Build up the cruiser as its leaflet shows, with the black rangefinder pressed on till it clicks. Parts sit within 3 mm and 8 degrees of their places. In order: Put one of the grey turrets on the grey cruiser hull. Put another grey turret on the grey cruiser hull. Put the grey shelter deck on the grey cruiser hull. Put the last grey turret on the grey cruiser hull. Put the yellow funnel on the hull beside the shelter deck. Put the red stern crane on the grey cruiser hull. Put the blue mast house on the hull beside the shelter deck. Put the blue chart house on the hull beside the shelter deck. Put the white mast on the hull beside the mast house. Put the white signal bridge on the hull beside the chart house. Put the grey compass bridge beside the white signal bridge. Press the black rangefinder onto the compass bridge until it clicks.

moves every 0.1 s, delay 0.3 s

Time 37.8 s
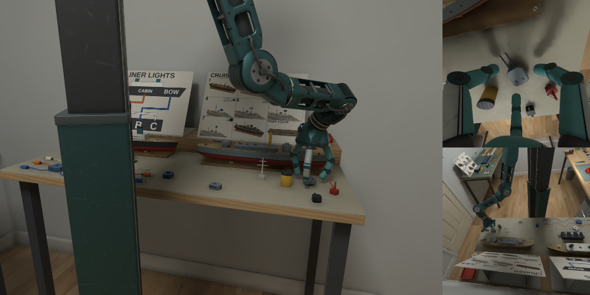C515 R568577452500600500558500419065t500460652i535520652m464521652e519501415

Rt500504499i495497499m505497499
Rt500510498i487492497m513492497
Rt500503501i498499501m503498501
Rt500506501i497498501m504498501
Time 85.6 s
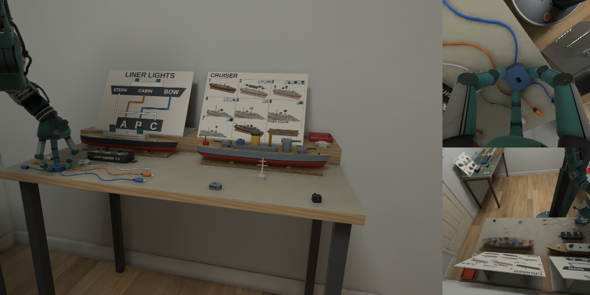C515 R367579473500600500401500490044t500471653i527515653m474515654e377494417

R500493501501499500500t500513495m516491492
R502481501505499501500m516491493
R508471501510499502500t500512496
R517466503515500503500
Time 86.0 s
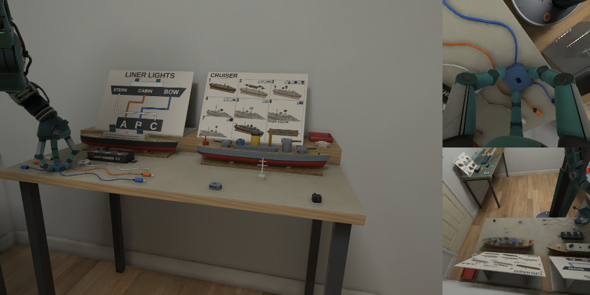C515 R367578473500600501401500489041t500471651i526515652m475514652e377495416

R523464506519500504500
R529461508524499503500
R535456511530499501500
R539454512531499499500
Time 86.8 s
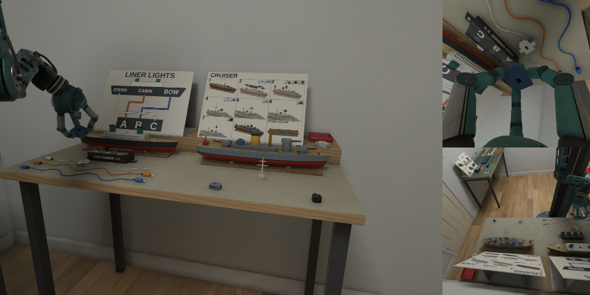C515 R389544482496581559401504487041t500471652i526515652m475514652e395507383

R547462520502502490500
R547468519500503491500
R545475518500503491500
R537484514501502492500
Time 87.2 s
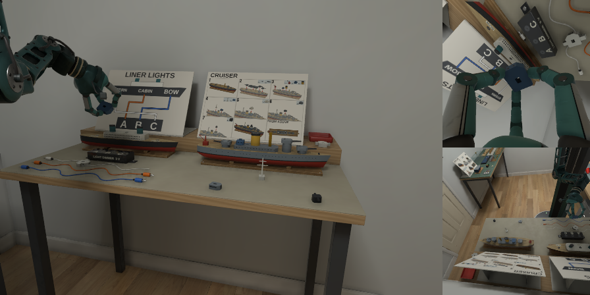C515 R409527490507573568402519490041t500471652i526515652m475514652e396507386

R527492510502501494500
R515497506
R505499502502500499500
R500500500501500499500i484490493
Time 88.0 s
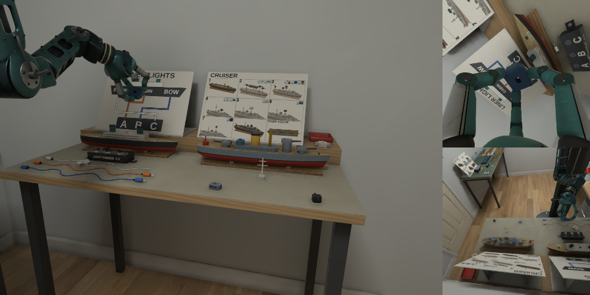C515 R427519497518570570405531494041t500471652i525515652m475514652e398505393

Ri485489493 B532500500
Ri485489493 B545500500
Ri485489493 B554500501
R505502501500500501500i485489493 B559500501
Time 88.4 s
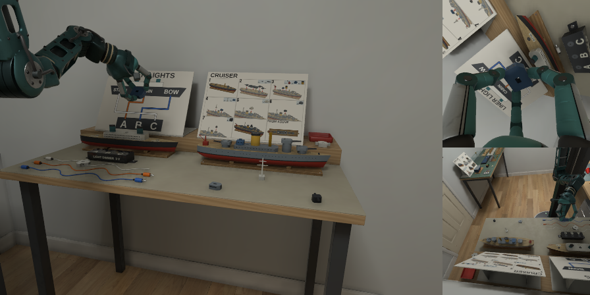C515 R432518499518569570405532494041t500471652i525515652m475514652e404505395

Ri485489493 B558500501
Ri485489493 B553500500
Ri485489493 B543500500
Ri485489493 B531500500
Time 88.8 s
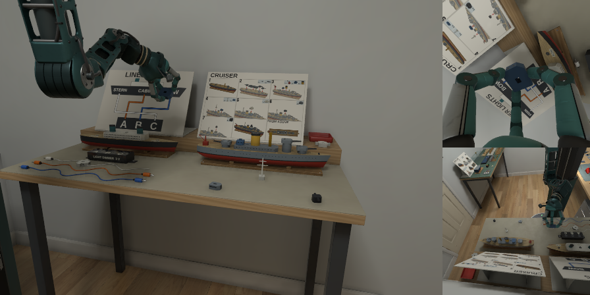C515 R458519506517570570405530494041t500471652i525515652m475514652e428505402

Ri485489493m515491493 B516500500
Ri485489493
Ri485489493
Ri485489493
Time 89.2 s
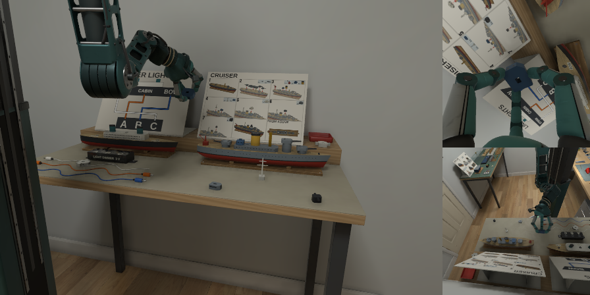C515 R472519510517570570405530493041t500471652i525515652m475514652e441505406

Ri485489493
Ri485488493m515491494
Ri485488493m515491494
Ri485488493
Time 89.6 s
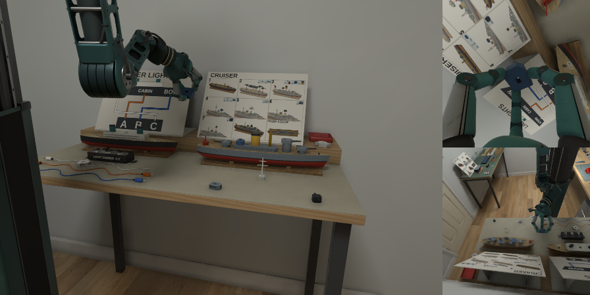C515 R470518510518569570405531494041t500471652i525515652m475514652e441505406

Ri485488493
Ri485488493
Ri485488493
R501503500i485488493
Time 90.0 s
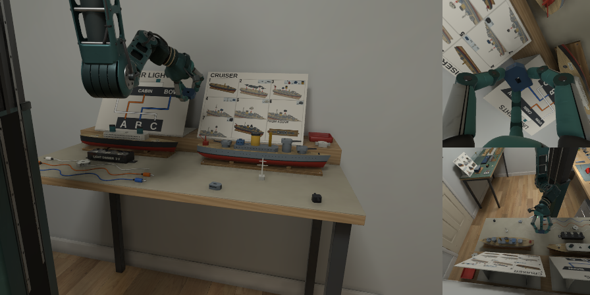C515 R471519510518569570405530494041t500471652i525515652m475514652e441505406

R501509500i485488493e500508500
R500516500i485488493e500517500
R500522500i485488493e500522500
R500526500t500513495i485488493e500522499
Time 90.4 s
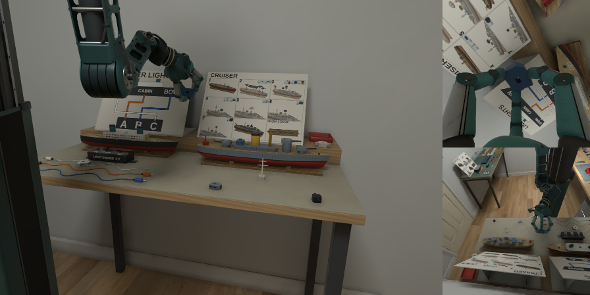C515 R471521510518569570405531494041t500471652i525515652m475514652e441507406

R500524500i485488493e500521499
R500521500i485488493m515490493e500520500
R500519500i485488493e500520500
R500520500i485488493e500520500
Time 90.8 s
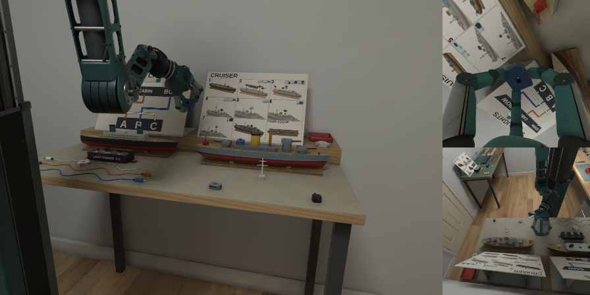C515 R471531510518570570405531493041t500471651i525515652m475514652e441516406

R500519500i485488493m515490494e500520500
R500516500i485488493m515490494e500520501
R500509500i485488493m515490493e500516502
Ri486488493m515490493
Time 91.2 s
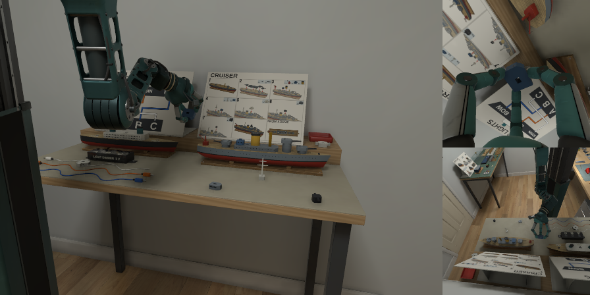C515 R471540510518569570405531494041t500471651i525515652m475514652e441525406

Ri486488493m515490493
Ri486487493m515490493
Ri486487493m515490493
Ri486487493m515490493
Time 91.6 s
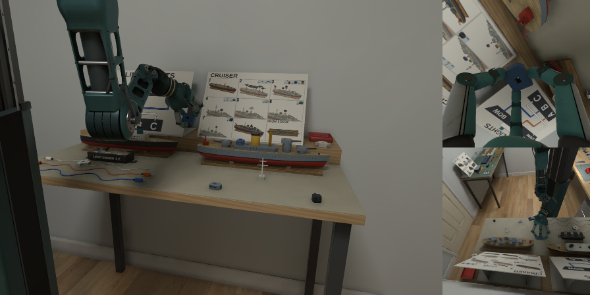C515 R471542510518569570405530494041t500471651i525515652m475514652e441529406

R507500498500500499500i486487493m515490493
R519500495500501496500i486487493m515490493
R534499491499502493500i486487493m515490493
R549498488498503491500i486487493m515490493
R558497487495503490500i486487493m515490493
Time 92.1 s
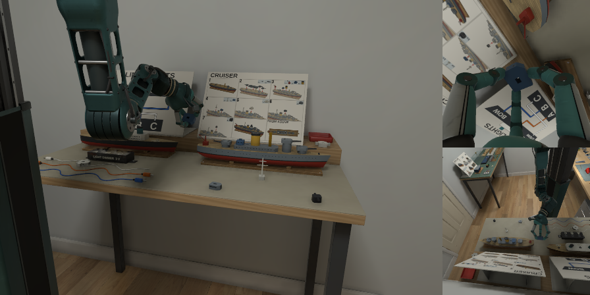C515 R473542510519569570405532494041t500471651i525515652m475514652e442529405

R561497486492503491500i486487493m515490493
R562496487487503495500i486487493m515490493
R563496487481502500500i486487493m515490493
R564497488475501505500i486487493m515490493
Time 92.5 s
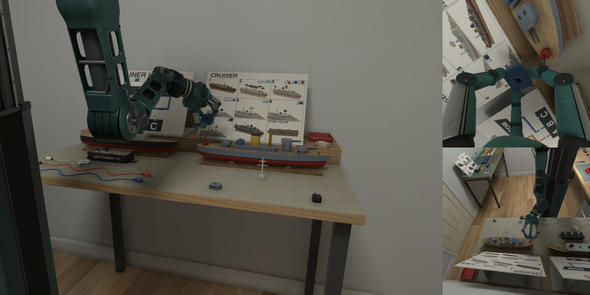C515 R495541504530570565410544495041t500471651i525515652m475514652e446529406

R564498488472500510500i486487493m515490494
R559500489472500514500i486487493m515490494
R551503490475499516500i486487493m515490494
R542506491478499516500i486487493m515490493
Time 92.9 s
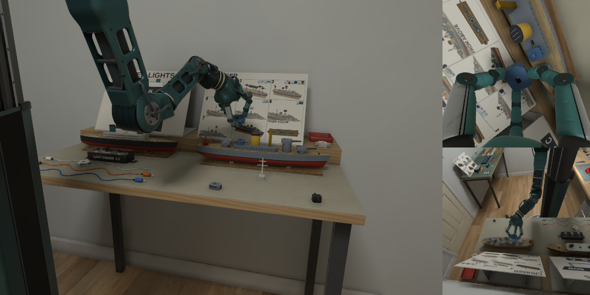C515 R522540498529587540409538484041t500471651i525515652m475514652e462521423

R529510494484499513500i486487493m515490493
R515513497490499510500i486487493m515490493
R505510498495500505500i486487493m515490493
R501503499i486487493m515490493
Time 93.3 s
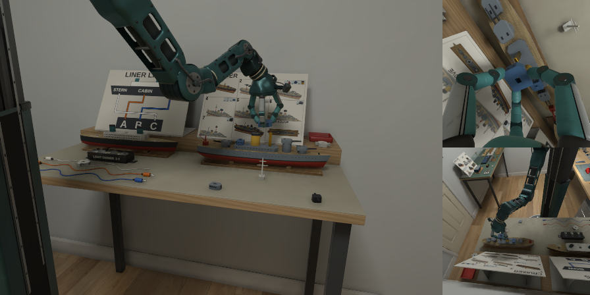C515 R543543493506600507404508474041t500471651i525515652m475514652e482502437

R500500500500500499500i486487493m515490493
Ri486487493m515490493
R499501500500499500500i486487493m514490493
R499502501500497500500i486487493m514490494
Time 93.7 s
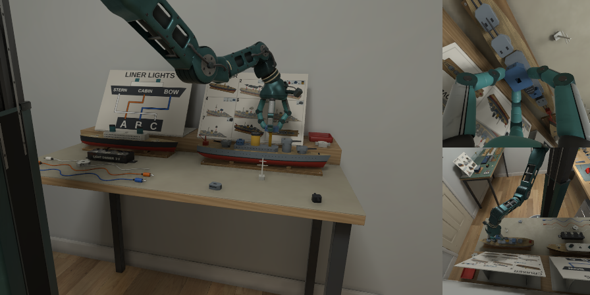C515 R545546493499600500404499473041t500471651i525515652m475514652e485498439

R499503501501496499500i486487493m514490494
R499503500501497499500i486487493m514490494
R499503500i486487493m514490494
R500503500i486487493m514490494
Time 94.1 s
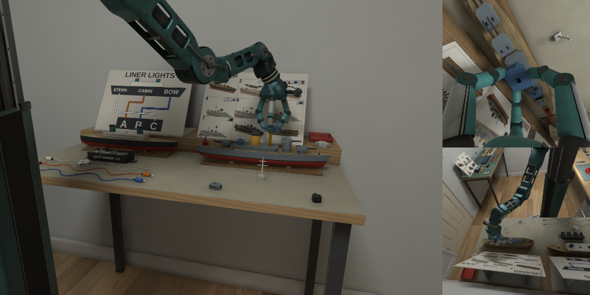C515 R545546493500600500404500471041t500471651i525515652m475514652e484499439

R500504500i486487493m514490494
R500505500i486487493m514490494
R500506500i486487493m514490494
R500506500i486487493m514490494
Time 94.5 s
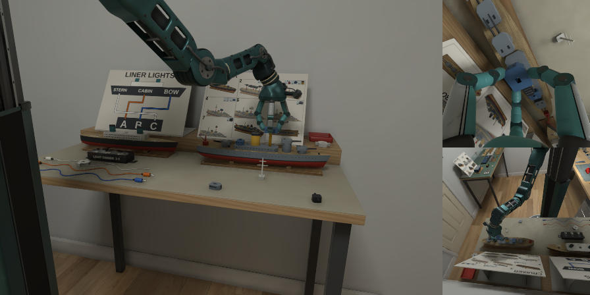C515 R545548493500600501405500469041t500471651i525515652m475514652e484500438

R500505500i486486493m514490494
R500505500i486486493m514490494
R500506500i486486493m514490494
R500506500i486486493m514490494
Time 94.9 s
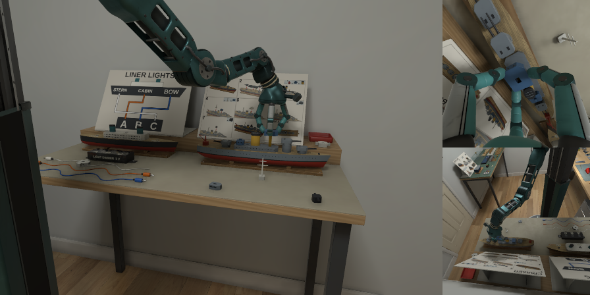C515 R545550493500600501405500469041t500471651i525515652m475514652e484500438

R500506500i486486493m514490494
R500506499i486486493m514490494
R500505499i486486493m514490494
R500505500i486486493m514490494
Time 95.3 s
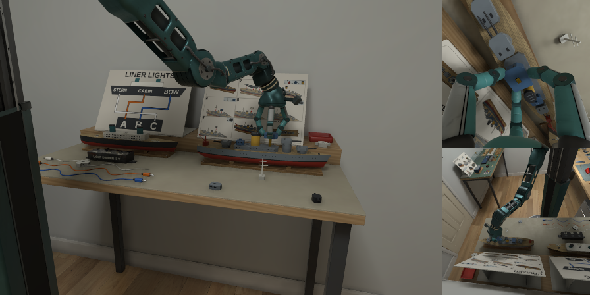C515 R545553493500600501405500469041t500471651i525515652m475514652e484500438

R500506500i486486493m514490494
R500506500i486486493m514490494
R500505500i486486493m514490494
R500505500i486486493m514490494
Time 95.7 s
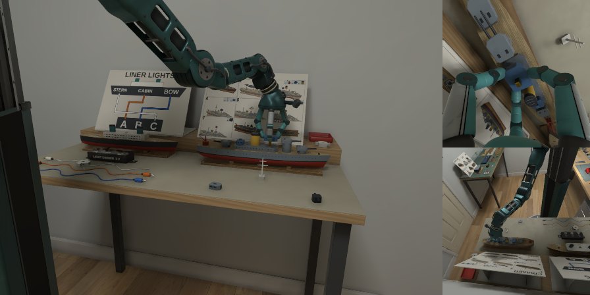C515 R545555493500600501405500469041t500471651i525515652m475514652e484500438

R500506500i486486493m514490494
R500506500i486486493m514490494
R500505500i486486493m514491494
R500505500i486486493m514491494
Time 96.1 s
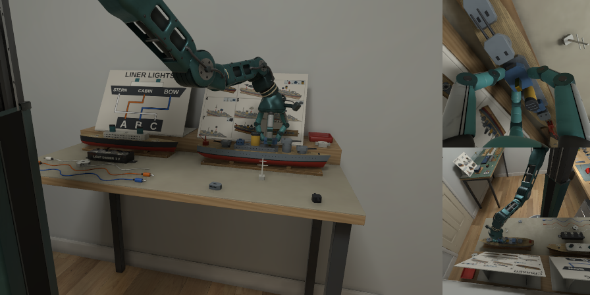C515 R545558493500600500405500469041t500471651i525515652m475514652e484500438

R500504500i486486493m514491494
R500501500i486486493m514491494
Ri486486493m514491494
Ri486486493m514491494
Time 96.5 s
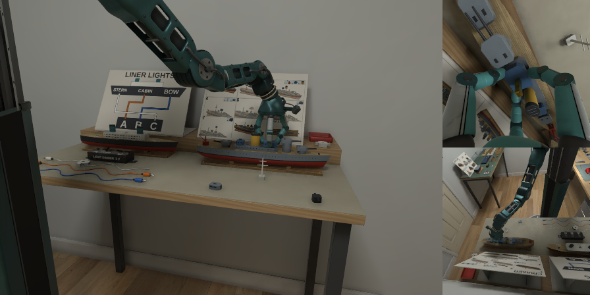C515 R545560493500600501405500469041t500471651i525515651m475514652e484500438

Rt500511496i488489494m511492495
Rt500504499i496496499m504497499
Rt500499500i501500500m499500500
Rt500499500
Rt500498500i501501500m499501500
Rt500498500i502501500m498501500
Rt500495500i504503500m495503500
Rt500495500i505503500m493504500
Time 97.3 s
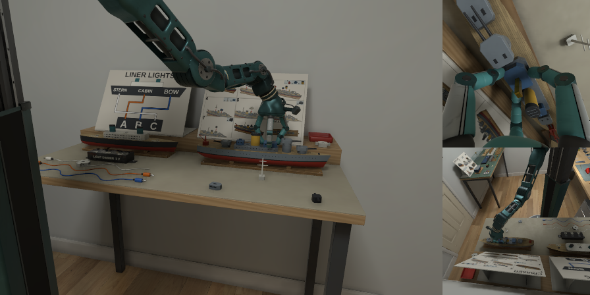C515 R545560493500600501405500469045t500469652i527516652m474515652e484501438

Rm493504500
Rm494503500
R500499500t500499500
R500488500m497502501
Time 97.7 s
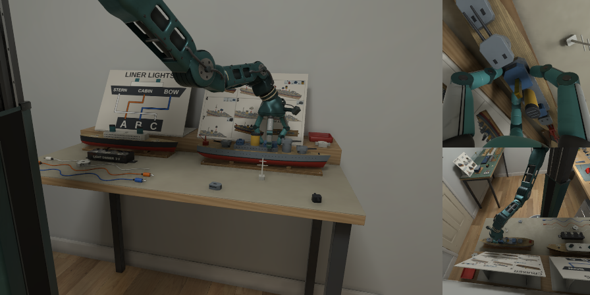C515 R545560493500600501405500469057t500464652i532518652m468518652e484501438

R500475500m500500501
R499465496502504498500m502499500
R497462491505509495500i500500501m503498500
R493476481509517492500
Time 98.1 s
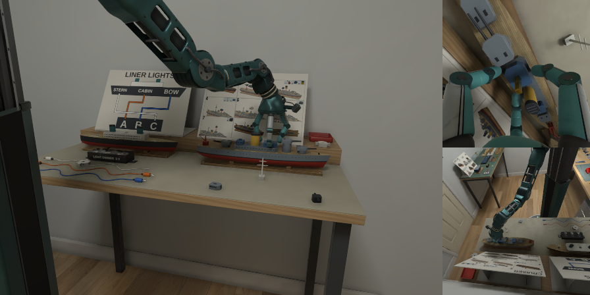C515 R545555493500600501405501469061t500463652i533519652m464521653e484501438

R490495472513523490500
R489506469515527491500
R490508472515528493500
R492509475512528497500
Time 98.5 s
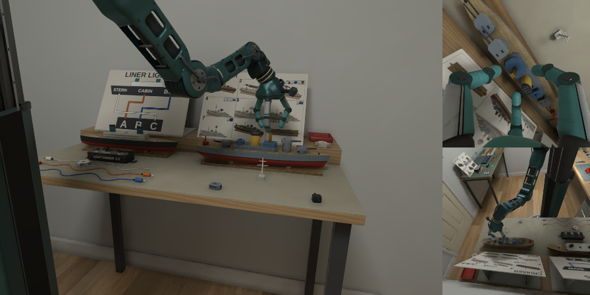C515 R543545486513598513401514492059t500463652i533519653m467519653e476511430

R493511477508527502500
R493512477502528509500
R493512476497528514500
R494513476493528517500
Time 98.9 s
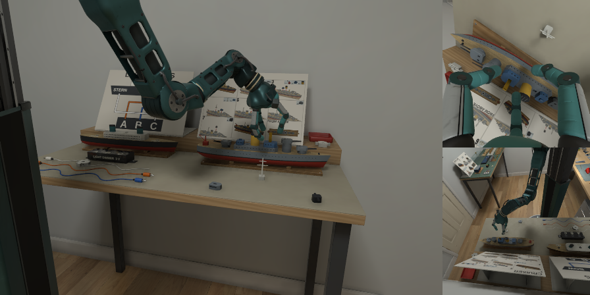C515 R539549475526594522408516536059t500463652i533519653m467519653e468519421

R495515477491527518500
R496516483491521515500
R497515489493514510500
R499509494496508505500
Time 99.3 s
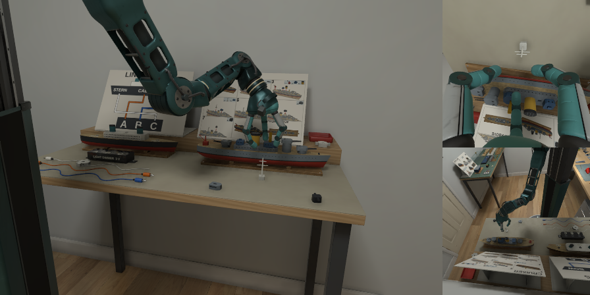C515 R536555464509599507429502570059t500463652i533519653m467519653e474515425

R500503498
hold
hold
R500503500t500501501i497498500m502499500
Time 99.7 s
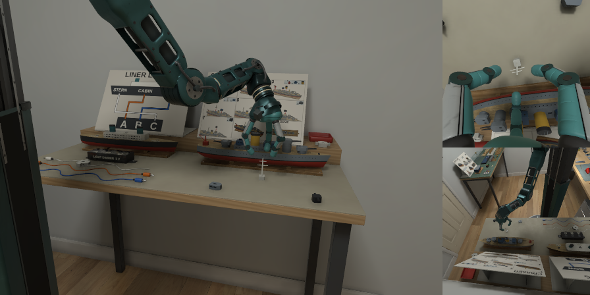C515 R535559460500600500440500580059t500463652i533519653m467519653e478511428

R500506501t500504501i495497500m505497500
R500507501i495497500
R500507500t500506500i495497500m505497500
R500513500t500502499i498499499m502499499
R500519500t500506498i493496498m506496498
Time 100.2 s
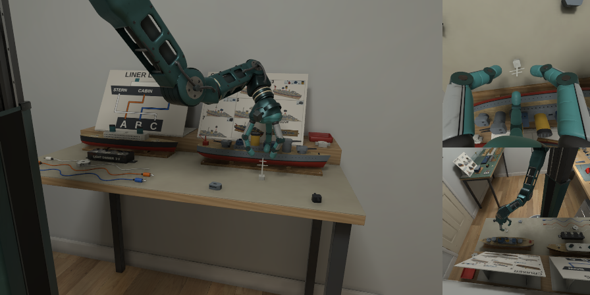C515 R535561461500600500439501580052t500465653i529517653m470517653e478511428

R500521500t500503500i499499500m502499500
R500521500t500503499i496497499m504498499
R500519500t500507498i490494496m509495497
R500517500t500499501i501501501m499500501
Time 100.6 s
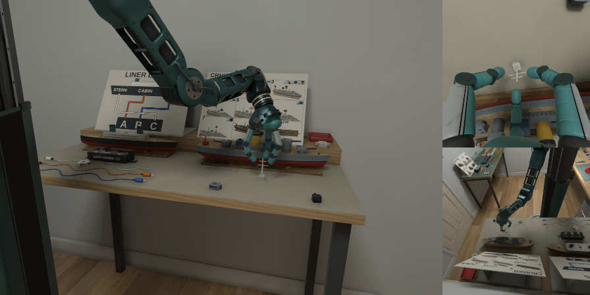C515 R535567461500600500439501579040t500471652i524514652m475514651e478512428

R500515500
R500513500
R500510500t500499500
R500506500i501501500
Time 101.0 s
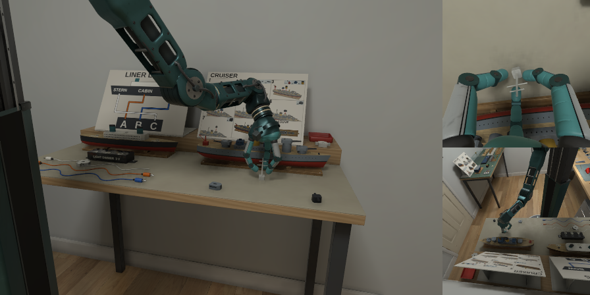C515 R535575461500600500439501579033t500474652i520512651m479512651e478511428

R500503500
hold
hold
Rt500502500i497499500m503498500
